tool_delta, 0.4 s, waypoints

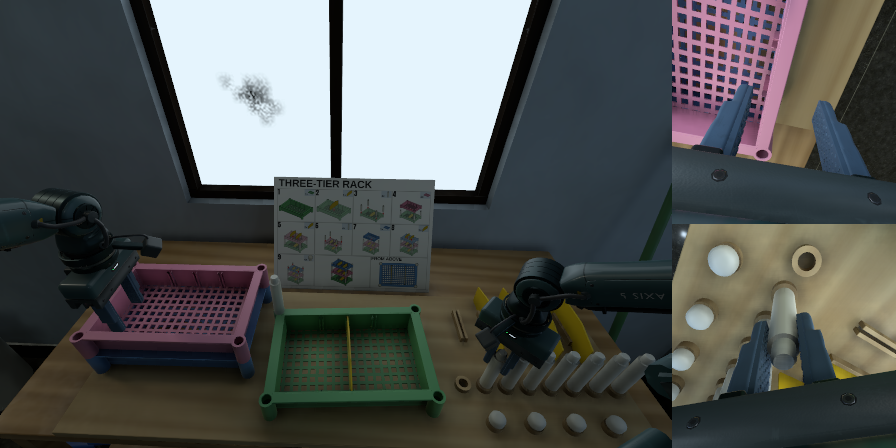R 299 561 327, -1 100 0, -67 -1 74, 22. L -366 458 362, 0 100 0, -2 0 -100, 50. Base. Head -22 37. Camera 673, 0 60 80, 100 0 0

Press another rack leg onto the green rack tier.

R500500490500500500478 B500500500
